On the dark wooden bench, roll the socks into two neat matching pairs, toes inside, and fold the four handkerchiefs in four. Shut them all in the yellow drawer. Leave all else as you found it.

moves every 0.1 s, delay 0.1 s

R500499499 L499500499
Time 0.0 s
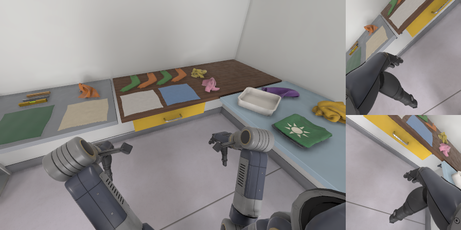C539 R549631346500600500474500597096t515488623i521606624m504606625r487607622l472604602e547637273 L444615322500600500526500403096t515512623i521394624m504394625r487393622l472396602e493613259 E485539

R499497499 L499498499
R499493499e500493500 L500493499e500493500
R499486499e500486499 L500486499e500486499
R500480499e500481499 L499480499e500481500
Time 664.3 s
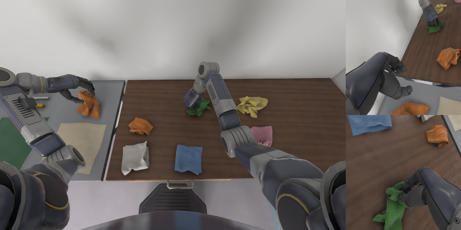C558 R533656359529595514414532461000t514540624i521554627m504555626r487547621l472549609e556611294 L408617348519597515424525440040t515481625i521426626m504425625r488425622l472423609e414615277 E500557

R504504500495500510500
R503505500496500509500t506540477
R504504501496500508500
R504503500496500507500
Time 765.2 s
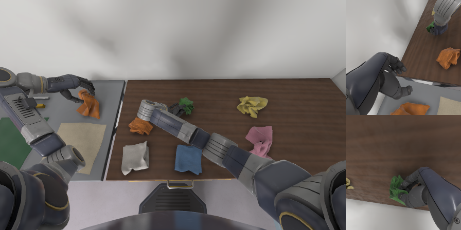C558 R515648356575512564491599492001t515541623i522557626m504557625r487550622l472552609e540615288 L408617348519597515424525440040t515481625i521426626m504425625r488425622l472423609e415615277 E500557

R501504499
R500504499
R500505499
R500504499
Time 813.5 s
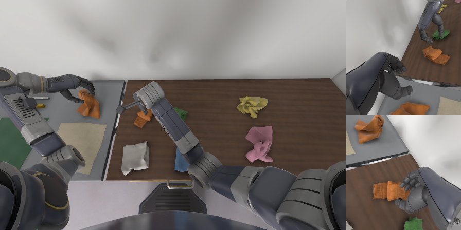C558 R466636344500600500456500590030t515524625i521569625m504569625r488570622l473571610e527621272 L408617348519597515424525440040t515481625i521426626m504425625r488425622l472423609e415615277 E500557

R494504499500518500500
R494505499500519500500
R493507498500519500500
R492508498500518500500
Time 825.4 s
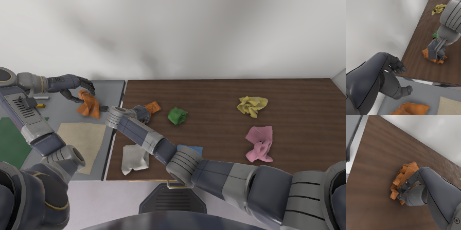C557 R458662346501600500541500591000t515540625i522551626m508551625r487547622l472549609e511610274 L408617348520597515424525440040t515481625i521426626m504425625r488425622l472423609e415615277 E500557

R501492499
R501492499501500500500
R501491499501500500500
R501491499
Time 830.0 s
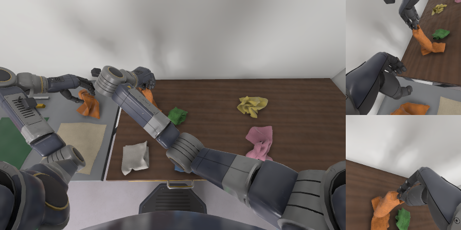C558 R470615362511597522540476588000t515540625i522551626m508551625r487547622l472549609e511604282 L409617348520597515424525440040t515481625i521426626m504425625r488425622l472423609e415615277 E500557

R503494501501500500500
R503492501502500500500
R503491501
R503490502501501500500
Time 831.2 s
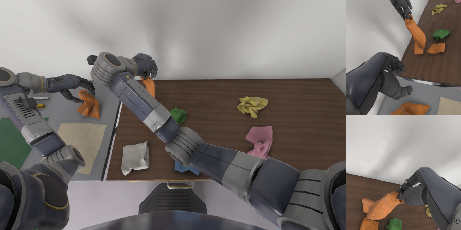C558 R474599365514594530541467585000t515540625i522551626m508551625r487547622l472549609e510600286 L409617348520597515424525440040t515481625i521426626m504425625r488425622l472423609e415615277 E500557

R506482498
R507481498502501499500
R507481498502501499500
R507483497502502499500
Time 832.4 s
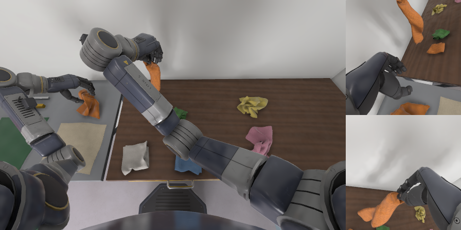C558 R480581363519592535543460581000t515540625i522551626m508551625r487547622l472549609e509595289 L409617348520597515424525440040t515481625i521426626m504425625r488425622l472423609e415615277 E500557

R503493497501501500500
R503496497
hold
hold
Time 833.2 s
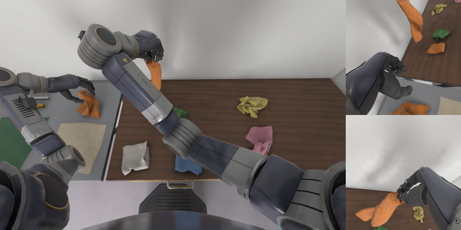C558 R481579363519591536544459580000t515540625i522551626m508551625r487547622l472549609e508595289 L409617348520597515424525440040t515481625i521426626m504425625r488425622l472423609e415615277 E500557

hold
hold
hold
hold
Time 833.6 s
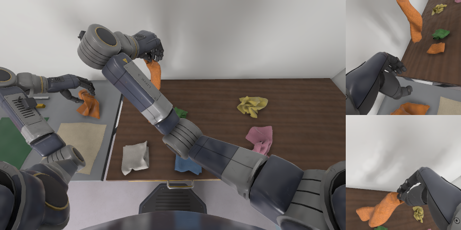C558 R481579363519591536544459580000t515540625i522551626m508551625r487547622l472549609e508595289 L409617348519597515424525440040t515481625i521426626m504425625r488425622l472423609e415615277 E500557

R501499499
hold
hold
hold
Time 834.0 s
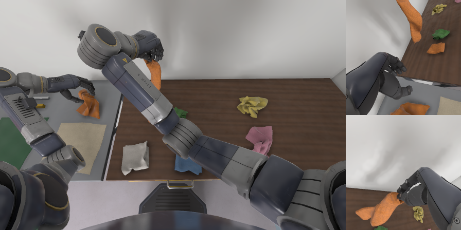C558 R481579363519591536544459580000t515540625i522551626m508551625r487547622l472549609e508595289 L409617348520597515424525440040t515481625i521426626m504425625r488425622l472423609e415615277 E500557

hold
hold
hold
hold
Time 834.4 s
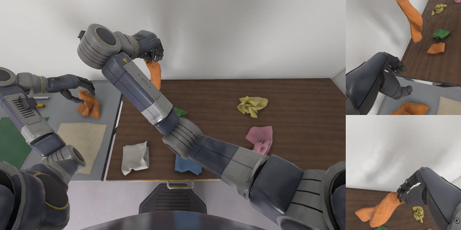C558 R481579363519591536544459580000t515540625i522551626m508551625r487547622l472549609e508595289 L409617348520597515424525440040t515481625i521426626m504425625r488425622l472423609e415615277 E500557

hold
hold
hold
hold
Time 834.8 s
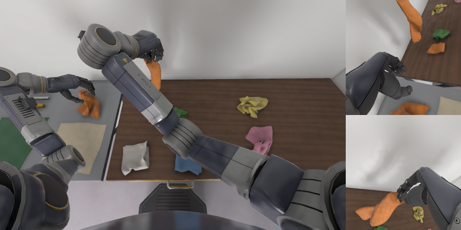C558 R481579363519591536544459580000t515540625i522551626m508551625r487547622l472549609e508595289 L409617348520597515424525440040t515481625i521426626m504425625r488425622l472423609e415615277 E500557

hold
hold
hold
hold
hold
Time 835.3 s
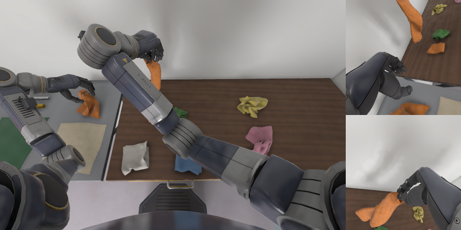C558 R481579363519591536544459580000t515540625i522551626m508551625r487547622l472549609e508595289 L409617348520597515424525440040t515481625i521426626m504425625r488425622l472423609e415615277 E500557

hold
hold
hold
R506500497
R510500495500501500500
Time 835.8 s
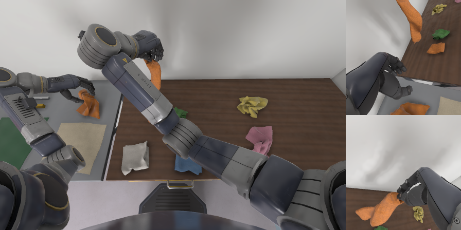C558 R481579363519591536544459580000t515540625i522551626m508551625r487547622l472549609e509595289 L409617348520597515424525440040t515481625i521426626m504425625r488425622l472423609e415615277 E500557

R512500494
R512500494500501501500
R512500494499502501500
R513500494499502500500
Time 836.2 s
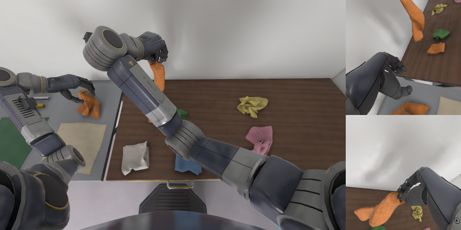C558 R486580361519592535545460580000t515540625i522551626m508551625r487547622l472549609e511598289 L409617348519597515424525440040t515481625i521426626m504425625r488425622l472423609e415615277 E500557

R513501494500502500500e501505496
R513501494500502500500e499506493
R513501494499502500500e497506492
R513501493e496506491
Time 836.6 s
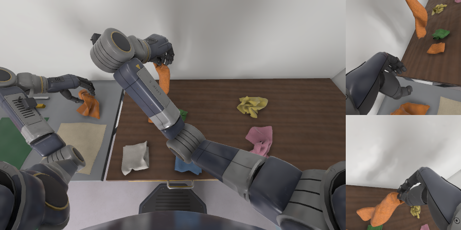C558 R491580358520592534548461579000t515540625i522551626m508551625r487547622l472549609e511601286 L409617348519597515424525440040t515481625i521426626m504425625r488425622l472423609e415615277 E500557

R514501493500502500500e496506489
R515501493500503500500e496505489
R516502493499502501500e496505489
R516503493499502501500e496506488
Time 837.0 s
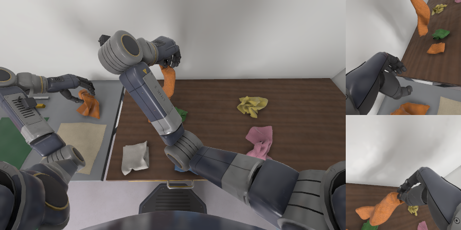C558 R497581356521592533550462577000t515540625i522551626m508551625r487547622l472549609e509603281 L409616348520597515424525440040t515481625i521426626m504425625r488425622l472423609e415615277 E500557

R517503493499503500500e497505489
R517503492499503500500e500505493
R517503492500503500500e503506496
R517504492500503500500e501506494
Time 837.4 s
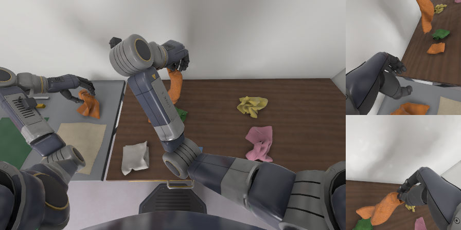C558 R504583353521593530553463576000t515540625i522551626m508551625r487547622l472549609e509606278 L408617348520597515424525440040t515481625i521426626m504425625r488425622l472423609e415615277 E500557

R517504493499503501500e498504491
R518504493499503501500e500504493
R518505493499503500500e503505496
R517506493499504500500e502505494
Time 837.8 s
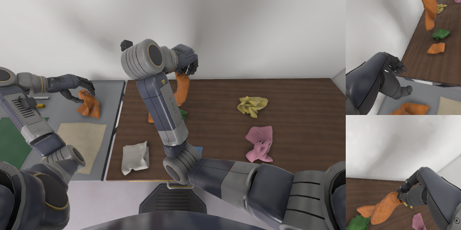C558 R511585350521593528557464574000t515540625i522551626m508551625r487547622l472549609e509609274 L408617348520597515424525440040t515481625i521426626m504425625r488425622l472423609e415615277 E500557

R517506493499503501500e499503492
R517506493499502501500e500504493
R517507493498502501500
R516508493
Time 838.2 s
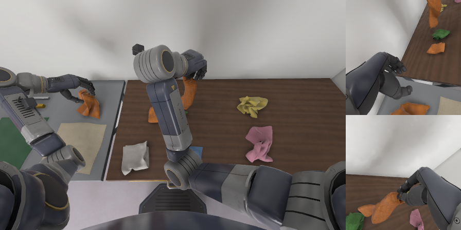C558 R518588347521594526560467572000t515540625i522551626m508551625r487547622l472549609e510611271 L408617348520597515424525440040t515481625i521426626m504425625r488425622l472423609e415615277 E500557

R516510494499501501500
R516511494498501502500
R515512494498502502500
R514513494498502502500
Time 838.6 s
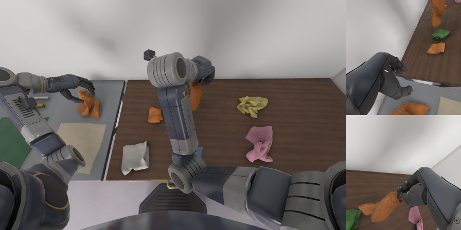C558 R525592345520595523562470572000t515540625i522551626m508551625r487547622l472549609e513614270 L408616348520597515424525440040t515481625i521426626m504425625r488425622l472423609e415615277 E500557

R514513495
R515512495499501501500
R514512496498501502500
R513512498498501502500
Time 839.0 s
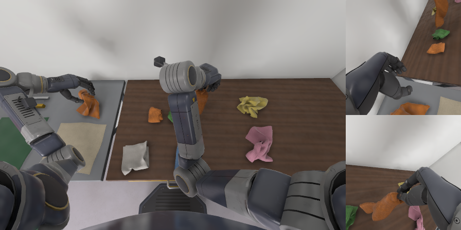C558 R530598343518596520564473572000t515540625i522551626m508551625r487547622l472549609e517618267 L408616348520597515424525440040t515481625i521426626m504425625r488425622l472423609e415615277 E500557

R513511499498501502500
R513510499498501502500
R512509500498500502500
R512509501498500502500
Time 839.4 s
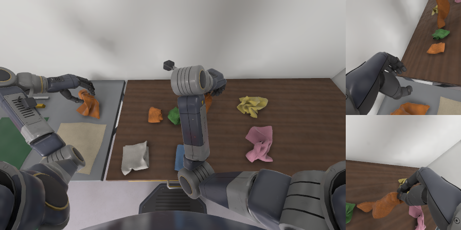C557 R535603343515597517566477572000t515540625i522551626m508551625r487547622l472549609e520620267 L408616348520597515424525440040t515481625i521426626m504425625r488425622l472423609e415615277 E500557

R511509502498500502500
R510508503498500502500
R510507503t505542476
R510508503498500502500
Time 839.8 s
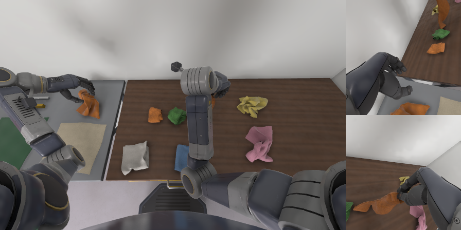C557 R540607344512598514566482572000t516540625i522551626m508551625r487547622l472549609e522620267 L408616348519597515424525440040t515481625i521426626m504425625r488425622l472423609e414615277 E500557

R510508502498500502500
R510507502499500502500
R510507502499500501500
R509507502499500501500
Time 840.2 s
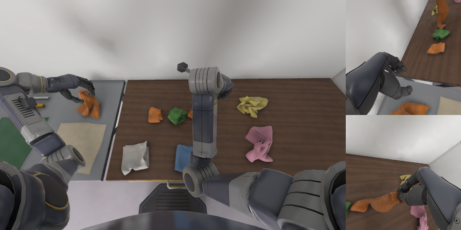C558 R544611346510599511567485573000t516540625i522551626m508551625r487547622l472549609e524621267 L408616348520597515424525440040t515481625i521426626m504425625r488425622l472423609e415615277 E500557

R509507502499500501500
R509506502499499501500
R508506502499499501500
R507506503499500501500
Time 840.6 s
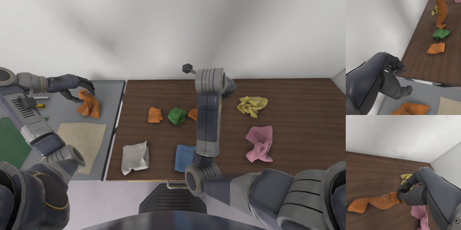C558 R547614347508599509566487574000t516540625i522551626m508551625r487547622l472549609e525622267 L408616348520597515424525440040t515481625i521426626m504425625r488425622l472423609e414615277 E500557

R508505502499500501500
R507505502499499501500
R507505502499499501500
R507505502499500501500
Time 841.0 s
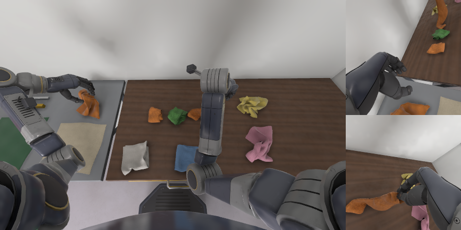C558 R550617348507599508566490575000t516540625i522551626m508551625r487547622l472549609e526622268 L408616348520597515424525440040t515481625i521426626m504425625r488425622l472423609e414615277 E500557

R506505502499500501500
R506504502
R506504501500500501500
R505504501499500501500
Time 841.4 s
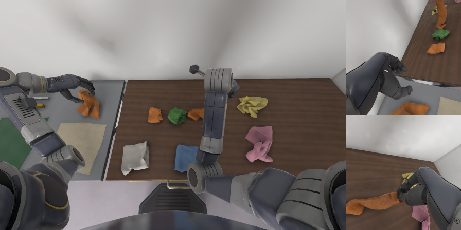C558 R552619350506600506566491575000t516540625i522551626m508551625r487547622l472549609e527622268 L408616348520597515424525440040t515481625i521426626m504425625r488425622l472423609e414615277 E500557

R505503501
R505503502500500501500
R505503502
R504503501499499501500
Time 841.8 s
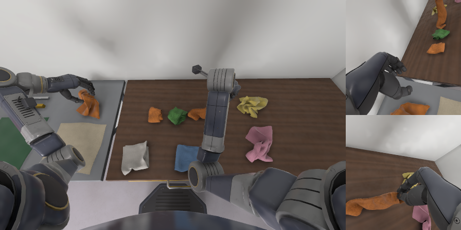C558 R554620351504600505566493575000t516540625i522551626m508551625r487547622l472549609e527622269 L408616348520597515424525440040t515481625i521426626m504425625r488425622l472423609e414615277 E500557

R504503501
R504503501
R505503501
R504502500
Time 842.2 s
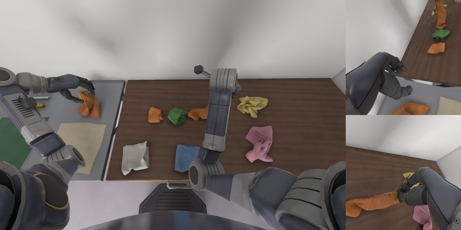C558 R555622352504600504565494576000t516540625i522551626m508551625r487547622l472549609e528622270 L408616348520597515424525440040t515481625i521426626m504425625r488425622l472423609e414615277 E500557

R503501500
R502500499500500501500
R501500499
R500499499500500500500
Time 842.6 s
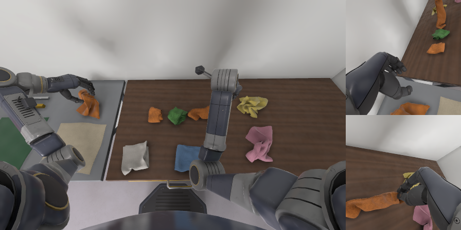C558 R556623352503600504565495576000t516540625i522551626m508551625r487547622l472549609e528622270 L408616348519597515424525440040t515481625i521426626m504425625r488425622l472423609e414615277 E500557

hold
hold
hold
R503501500
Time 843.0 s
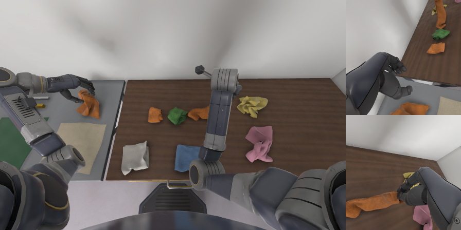C558 R556622352503600504565495576000t516540625i522551626m508551625r487547622l472549609e528622270 L408616348520597515424525440040t515481625i521426626m504425625r488425622l472423609e414615277 E500557

R505502501499500501500
R506503501
R506503501499500501500
R506503501
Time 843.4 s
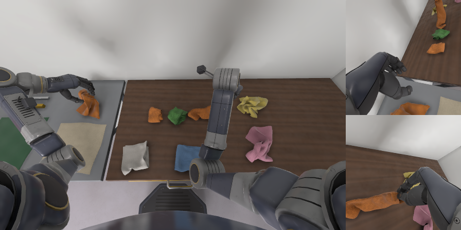C558 R558624353502600503565497576000t516540625i522551626m508551625r487547622l472549609e528622271 L408616348519597515424525440040t515481625i521426626m504425625r488425622l472423609e414615277 E500557

R506503501499500501500
R506503501
R506504501499500501500
R507504502
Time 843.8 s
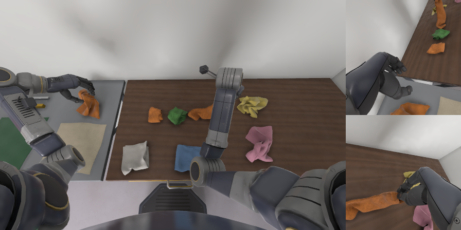C558 R560625354501600501565499576000t516540625i522551626m508551625r487547622l472549609e529621272 L408616348520597515424525440040t515481625i521426626m504425625r488425622l472423609e414615277 E500557

R507504502499500501500
R508504503499500501500
R508505503499501501500
R508505503499501502500
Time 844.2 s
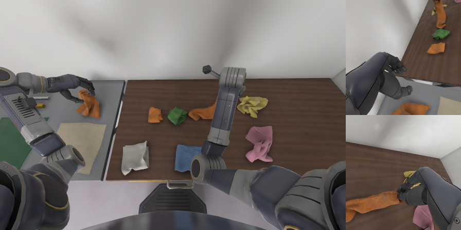C558 R563628355500600499566501575000t516540625i522551626m508551625r487547622l472549609e529621274 L408616348519597515424525440040t515481625i521426626m504425625r488425622l472423609e414615277 E500557

R508505504499500502500
R509506504498500501500e498495507
R509506504498500501500
R509507505498500502500
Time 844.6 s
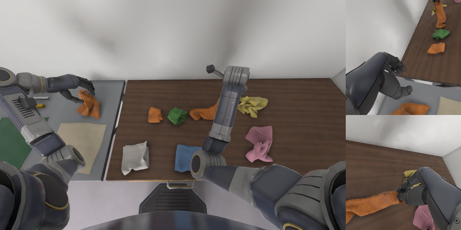C558 R566630357497600497566505575000t516541625i522551626m508551625r487547622l472549609e529619276 L408616348519597515424525440040t515481625i521426626m504425625r488425622l472423609e414615277 E500557

R510507505498500502500
R509507506498500502500
R509507507498500502500
R509508507
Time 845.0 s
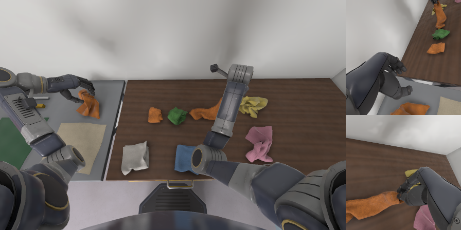C558 R570634360494600493565509575000t516541625i522551626m508551625r487547622l472549609e530618280 L408617348519597515424525440040t515481625i521426626m504425625r488425622l472423609e414615277 E500557

R509508507499500501500
R509508507498499502500
R509508508498499502500
R509509509
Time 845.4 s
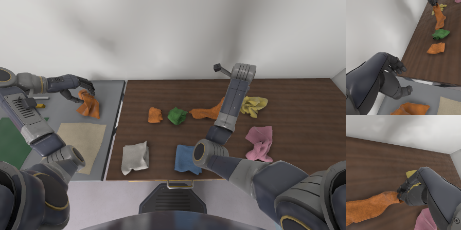C558 R573638364492599490564513575000t516541625i522551626m508551625r487547622l472549609e532616284 L408617348519597515424525440040t515481625i521426626m504425625r488425622l472423609e414615277 E500557

R508508509499500501500
R508508509498499502500
R508508510498499502500
R508508510
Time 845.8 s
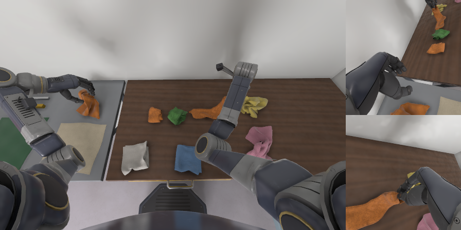C558 R576642368489599487563517576000t516541625i522551626m508551625r487547622l472549609e534613288 L408617348519597515424525440040t515481625i521426626m504425625r488425622l472423609e414615277 E500557

R507508510499499501500
R506508509498499502500
R506507509
R506507509499499501500
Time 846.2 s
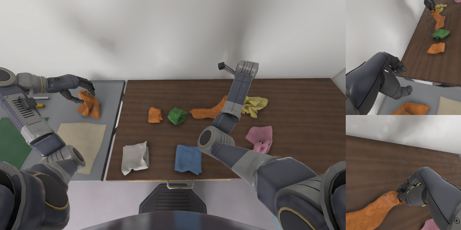C558 R579645373488598485562520576000t516541625i522551626m508551625r487547622l472549609e537611293 L408617348519597515424525440040t515481625i521426626m504425625r488425622l472423609e414615277 E500557

R506507508499499501500
R506507508499499501500
R505507508
R504507507499499501500
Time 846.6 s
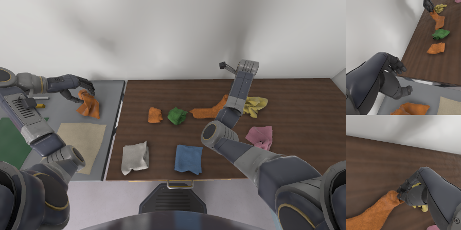C558 R581649377486598483561522576000t516541625i522551626m508551625r487547622l472549609e540608296 L408617348519597515424525440040t515481625i521426626m504425625r488425622l472423609e414615277 E500557

R504506506
R504505506500499500500
R504505505500499500500
R503505505500499501500
